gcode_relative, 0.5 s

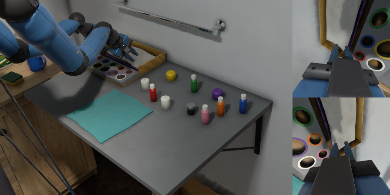R 670 37 76, 59 -5 -81, 80 -7 59, 22. L 687 227 77, 59 -6 -81, -80 7 -59, 22. Base. Camera -323 -1035 846, 57 59 -57, 65 -75 -12

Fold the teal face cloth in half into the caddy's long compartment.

T1 G91 G1 X-72.5 Y-16.9 Z36.2 A0.4 B6.5 C0.1 S27.0
T2 G91 G1 X-71.9 Y-17.2 Z35.6 A0.9 B5.9 C0.1 S26.6
